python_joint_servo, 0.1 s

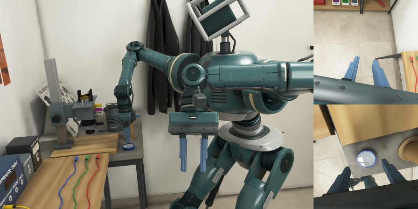R joints -32 113 13 131 -88 61 -102, 319 -324 60, 0 1 -100, -49 -87 -1, 75. L joints 124 59 -114 108 -102 90 -90, 497 354 238, 36 35 -87, 70 -71 0, 32. Torso joints 263. Base. Camera 884 834 562, -51 -81 -27, -83 55 -7
right.servo_j([-0.567, 1.970, 0.220, 2.279, -1.537, 1.060, -1.773])
right.gripper.move(0.075)
left.servo_j([2.171, 1.025, -1.992, 1.890, -1.774, 1.577, -1.568])
left.gripper.move(0.032)
torso.move(0.263)
base.move(0.000, 0.000, 0.000)

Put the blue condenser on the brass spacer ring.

right.servo_j([-0.581, 1.968, 0.210, 2.290, -1.570, 1.046, -1.754])
